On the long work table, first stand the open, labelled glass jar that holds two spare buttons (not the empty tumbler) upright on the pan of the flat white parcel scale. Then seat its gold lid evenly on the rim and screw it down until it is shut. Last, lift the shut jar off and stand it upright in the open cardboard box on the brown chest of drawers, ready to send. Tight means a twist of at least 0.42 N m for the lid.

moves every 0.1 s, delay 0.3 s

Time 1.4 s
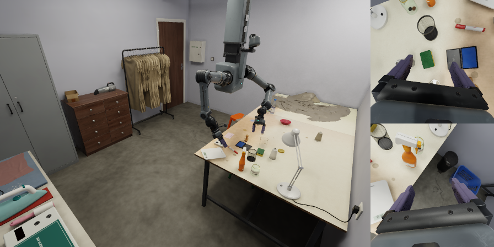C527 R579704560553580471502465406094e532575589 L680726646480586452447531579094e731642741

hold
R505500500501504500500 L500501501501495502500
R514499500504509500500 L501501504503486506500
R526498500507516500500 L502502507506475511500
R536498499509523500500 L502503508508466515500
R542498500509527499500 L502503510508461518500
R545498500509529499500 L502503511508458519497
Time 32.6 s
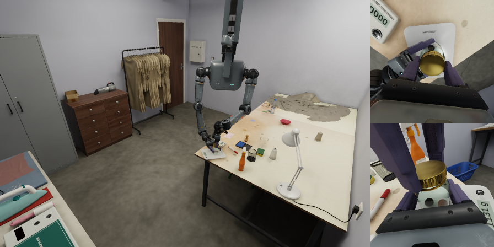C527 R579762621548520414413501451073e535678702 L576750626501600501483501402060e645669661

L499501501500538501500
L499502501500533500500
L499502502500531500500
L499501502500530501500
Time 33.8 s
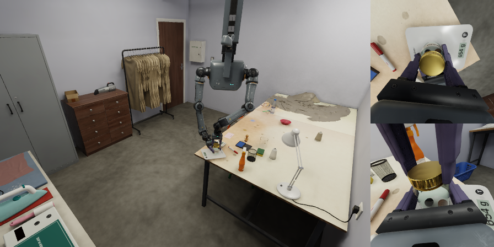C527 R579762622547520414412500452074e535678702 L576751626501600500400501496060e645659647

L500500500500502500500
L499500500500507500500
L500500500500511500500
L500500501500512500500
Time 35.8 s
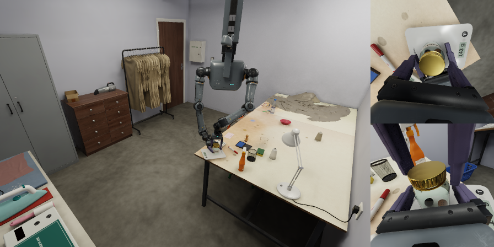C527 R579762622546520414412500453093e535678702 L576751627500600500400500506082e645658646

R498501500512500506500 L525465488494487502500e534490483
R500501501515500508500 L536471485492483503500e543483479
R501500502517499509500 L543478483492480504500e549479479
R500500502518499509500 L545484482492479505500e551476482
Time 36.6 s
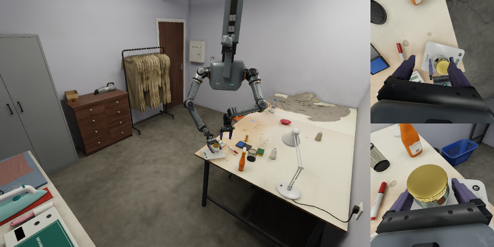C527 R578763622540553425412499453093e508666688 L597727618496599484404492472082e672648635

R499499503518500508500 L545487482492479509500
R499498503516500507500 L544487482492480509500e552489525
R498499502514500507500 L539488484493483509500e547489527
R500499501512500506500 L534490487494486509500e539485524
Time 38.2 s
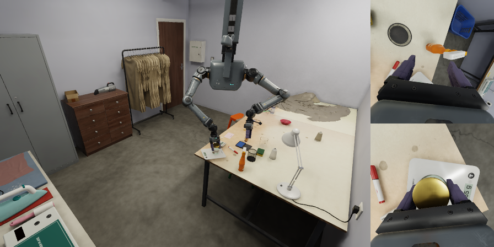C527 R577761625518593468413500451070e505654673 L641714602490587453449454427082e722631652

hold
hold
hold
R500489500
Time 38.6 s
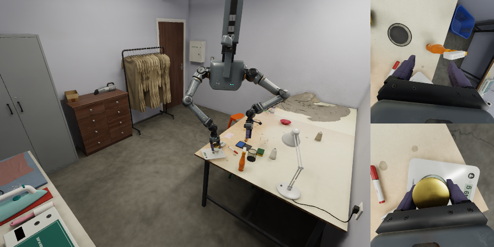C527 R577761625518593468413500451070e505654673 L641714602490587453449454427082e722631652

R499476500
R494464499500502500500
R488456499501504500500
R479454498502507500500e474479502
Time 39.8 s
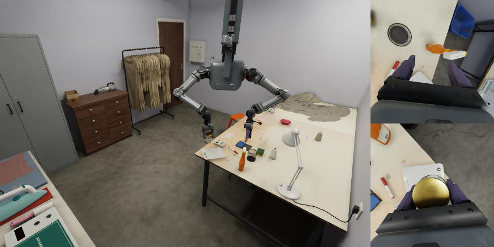C527 R553727623509594468403502476070e482637678 L641714602490587453449454427082e722631652

R454471497501515501500
R453472497501515501500
R453472497501515500500
R454472497500515501500
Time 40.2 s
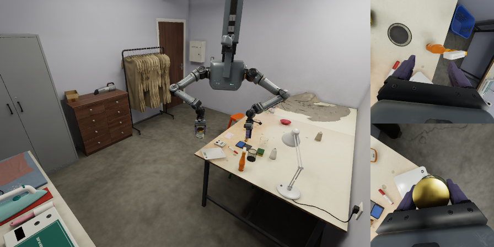C527 R533714621501595470400501500070e473628684 L641714602490587453449454427082e722631652

R455472497500515501500
R460475497500514501500
R464478498500512501500
R472483498499509501500
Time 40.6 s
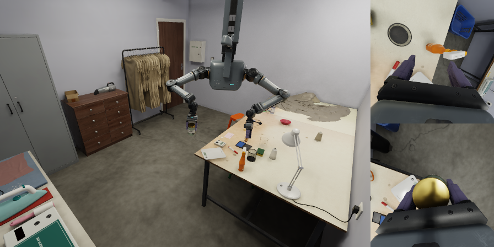C527 R512701619493595471403500523070e466619691 L641714602490587453449454427082e722631652

R480488499499506501500
R490493499500503500500
hold
hold
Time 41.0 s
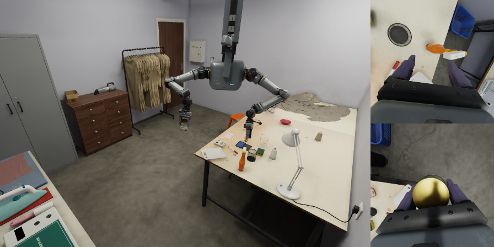C527 R496692618487595472408499540070e463614695 L641714602490587453449454427082e722631652

R501500500500500501500
R500500500
hold
hold
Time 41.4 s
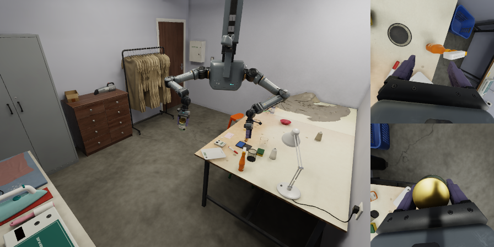C527 R494690618486595473410499543070e462613696 L641714602490587453449454427082e722631652

hold
B500499500
B499495499
B498489497
B497482496
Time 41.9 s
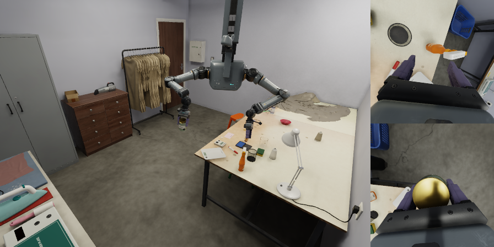C527 R494690618486595473410499543070e462613696 L641714602490587453449454427082e722631652

B496476494
B495471493
B493466492
B492461491
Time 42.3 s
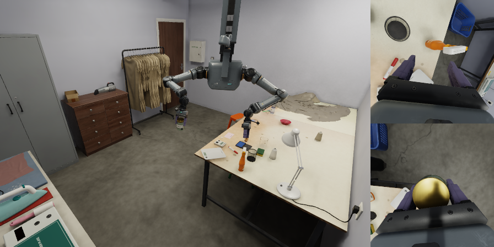C527 R487690621485595473410499544070e458613698 L634714604489587453449454427082e717631653

B492456490
B491451488
B490447487
B490444487
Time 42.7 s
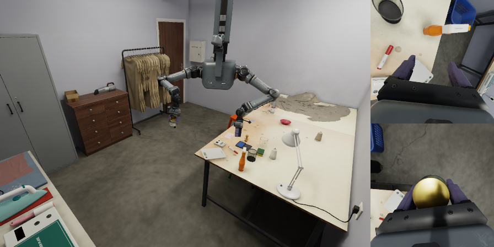C527 R469690630485595473411499546070e443613707 L616714609488588453447455429082e701631656

B489440486
B488437485
B488435484
B487433484
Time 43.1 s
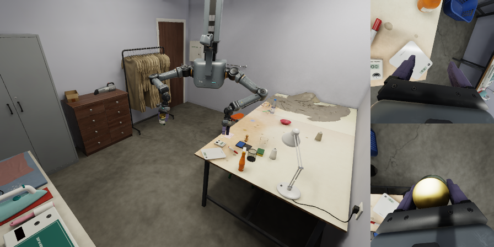C527 R443690644484595474413499549070e421613722 L589714618486588454444455431082e676631661

B487431484
B487430484
B487430483
B486430483
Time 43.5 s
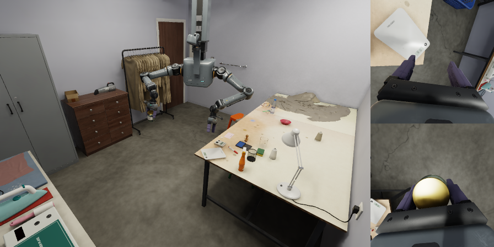C527 R412690664482595475416499554070e394613742 L556714630484587454441454434082e646631668

B486430483
B487431484
B487432484
B488434484
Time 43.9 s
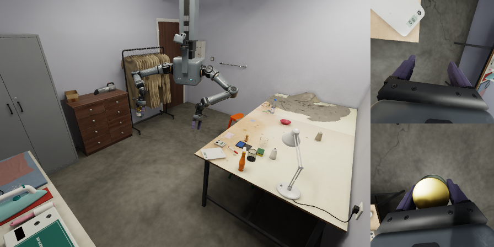C527 R379690686481595476419499558070e366613765 L521714644482587455437454437082e614631678

B488437485
B489440486
B489444487
B490447487
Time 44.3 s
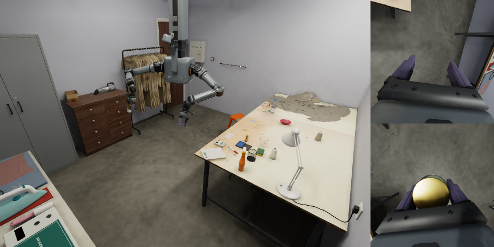C527 R349690709480595477422499562070e339613789 L489714660479588456434455440082e583631690

B491451488
B492455489
B493460491
B493465492
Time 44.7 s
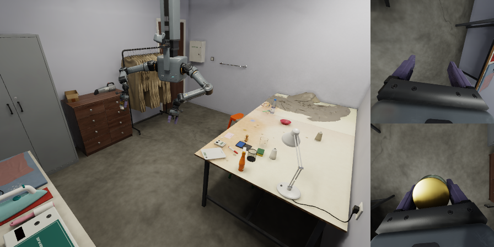C527 R326690729479595477424499565070e318613810 L463714674478588457432455443082e557631700

B494471493
B496476494
B497482496
B498488497
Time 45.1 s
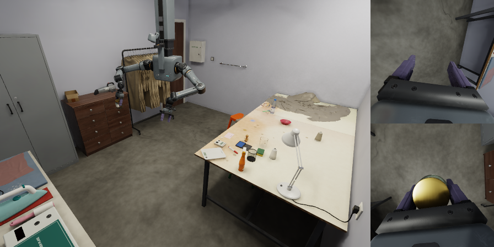C527 R310690743478595478426499567070e304613825 L446714685476587458430454445082e539631708

B499494498
B500497499
B501495499
B502489498
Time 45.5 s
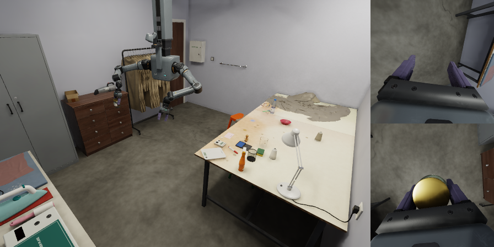C527 R303690749478595478427499568070e297613832 L439714689476588458429455446082e531631712

B503482496
B503476494
B504470493
B505465492
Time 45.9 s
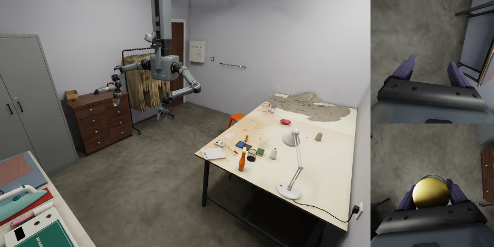C527 R300690751478595478427499569070e295613834 L435714690476587458429454446082e528631713

B506460490
B507455489
B507451488
B508447487
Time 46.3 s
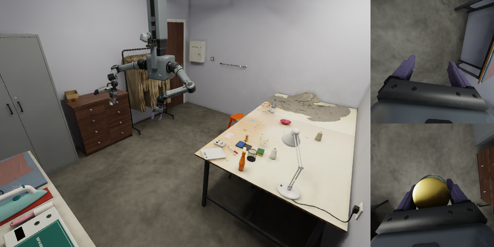C527 R285690759477595479429499570070e283613841 L419714695475587459428454448082e514631716

B508443486
B509440485
B509437485
B510434484
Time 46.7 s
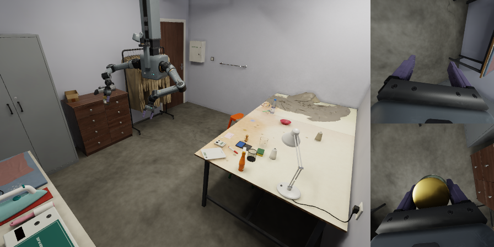C527 R262690773477595480432499573070e264613855 L393714704473588460426455451082e490631721

B510432483
B510430483
B510430483
B510429483
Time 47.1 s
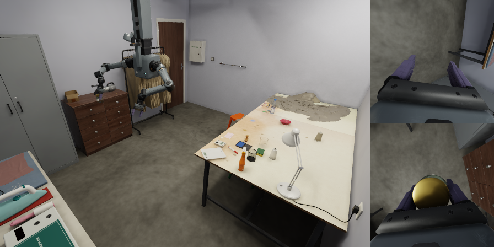C527 R233690792476595481435499576070e240613873 L360714717471587461424454454082e459631728

B510429483
B510429483
B510431483
B510432483
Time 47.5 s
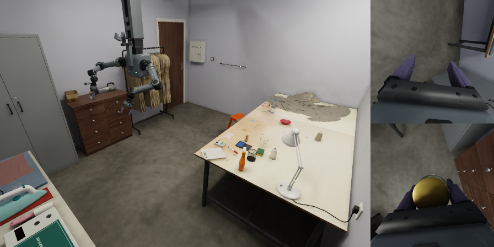C527 R202690814475595482439499580070e213613895 L326714733469587463421454458082e425631739

B510434484
B509436485
B509439485
B508443486
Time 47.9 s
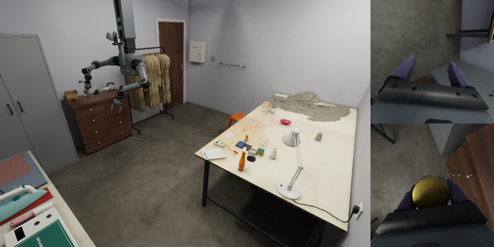C527 R173690838474595484444499583070e189613918 L292714750467587464419454463082e391631751

B507447487
B504450488
B502455489
B502460490
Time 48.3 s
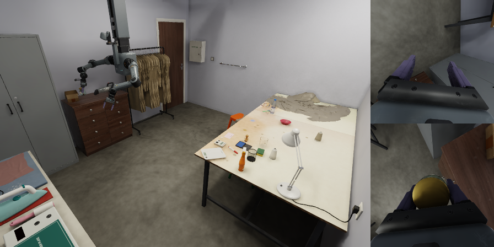C527 R149690860473595485447499585070e168613940 L264714766466587466418454466082e362631763

B503465491
B503470493
B502475494
B501481496
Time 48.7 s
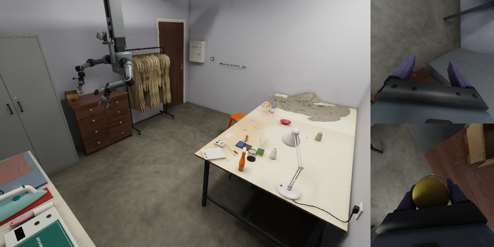C527 R134690877473595486450499587070e154613957 L245714780465588467417455469082e342631774

B501488497
B501494498
hold
hold
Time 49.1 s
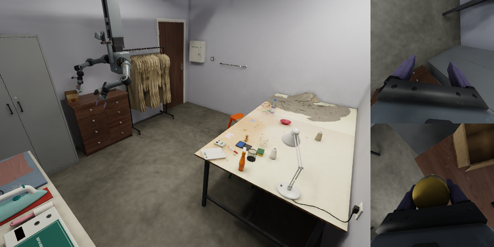C527 R126690887472595486452499588070e146613967 L236714788464588468416454470082e331631781

hold
hold
hold
R493499507500503500500
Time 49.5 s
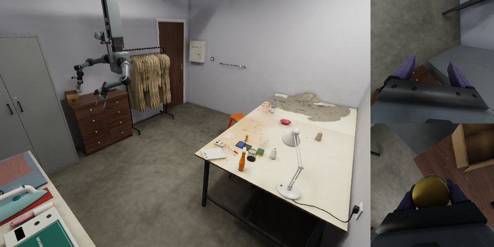C527 R125690887472595486452499588070e146613969 L235714788464587468416455471082e330631781

R484499516500507501500
R476499525500511501500
R470499531499514502500
R467499534499515503500
R466499535499515503500
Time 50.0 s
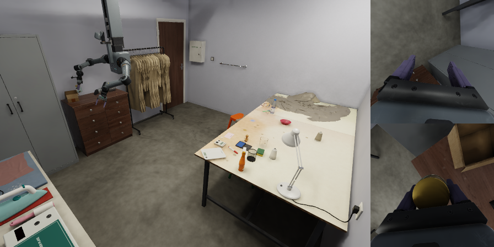C527 R122690890471595488456498590070e146612971 L235714788464587468416454471082e330631781

R469499532499514502500
R474499527499512502500
R480499521499509502500
R485499515499507502500
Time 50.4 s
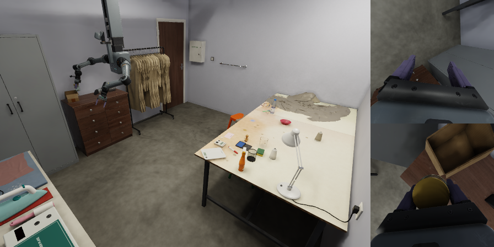C527 R107690905466594493478499597070e148610979 L235714788464587468416454471082e330631781

R492499508
hold
hold
hold
